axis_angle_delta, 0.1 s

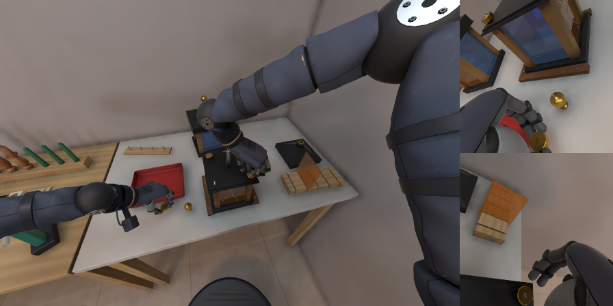R 445 -66 200, 0 0 -100, -19 -98 0, 34, tips 15 22 124, 23 71 125, 6 71 126, -10 40 66, -21 39 60. L 385 232 66, 0 -1 -100, -78 62 -1, 19, tips 16 -30 125, 23 -63 126, 6 -64 124, -11 -43 56, -22 -42 51. Base. Head 0 45. Camera 132 1 587, 71 0 -70, 0 -100 0

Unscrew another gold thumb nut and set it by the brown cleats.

right position: 0.0 0.0 0.1; gripper: 3.5; thumb: 0.0 0.0 0.0; index: 0.0 0.0 0.0; middle: 0.0 0.0 0.0; ring: 0.0 0.0 0.0; little: 0.1 0.0 -0.1
left position: -0.9 1.0 -3.0; rotation: -0.34 -0.94 0.09 0.1; gripper: 0.4; thumb: 0.0 -0.6 -0.2; index: 0.0 0.2 -0.1; middle: 0.0 0.3 -0.1; ring: 0.0 0.0 0.0; little: 0.1 0.1 0.0
base: 0.0 0.0 0.0
